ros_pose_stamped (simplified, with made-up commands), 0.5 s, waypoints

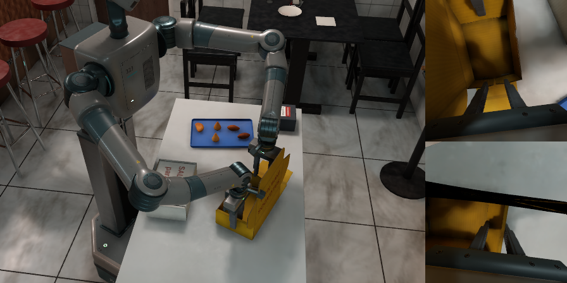R 614 -108 47, 0 1 -100, 0 -100 -1, 39. L 607 120 85, -1 0 -100, -100 2 1, 46. Base. Camera 1053 -1013 1371, -38 63 -67, 85 52 0
right_pose: {position: {x: 0.6143, y: -0.1084, z: 0.0471}, orientation: {x: -1.000, y: 0.002, z: 0.000, w: 0.005}}
right_gripper: {position: 0.0388}
left_pose: {position: {x: 0.6072, y: 0.1199, z: 0.0848}, orientation: {x: 0.700, y: -0.714, z: -0.002, w: 0.004}}
left_gripper: {position: 0.0463}
base: {forward: 0.0000, left: 0.0000, turn_left: 0.000}

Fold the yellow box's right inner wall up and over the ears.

right_pose: {position: {x: 0.6134, y: -0.1178, z: 0.0312}, orientation: {x: -1.000, y: 0.002, z: 0.000, w: 0.005}}
right_gripper: {position: 0.0271}
left_pose: {position: {x: 0.6066, y: 0.1224, z: 0.0725}, orientation: {x: 0.699, y: -0.715, z: -0.002, w: 0.001}}
left_gripper: {position: 0.0467}
